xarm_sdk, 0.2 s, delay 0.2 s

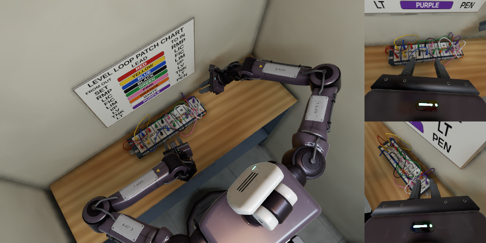R 605 -240 186, 41 57 -71, 81 -59 -1, 22. L 461 30 200, 78 -16 -61, -20 -98 0, 50. Base. Camera 109 148 1319, 34 -17 -93, -57 -82 -5
right.set_servo_cartesian([605.2, -240.0, 186.1, -179.1, -44.4, 53.3])
right.set_gripper_position(171)
left.set_servo_cartesian([460.6, 30.5, 199.8, 180.0, -52.5, -11.7])
left.set_gripper_position(388)
base.move(0.0, 0.0, 0.0)

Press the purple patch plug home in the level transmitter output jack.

right.set_servo_cartesian([620.0, -225.0, 135.0, -179.5, -46.0, 62.1])
left.set_servo_cartesian([460.5, 30.3, 200.0, 180.1, -52.5, -11.8])
base.move(0.0, 0.1, 0.0)
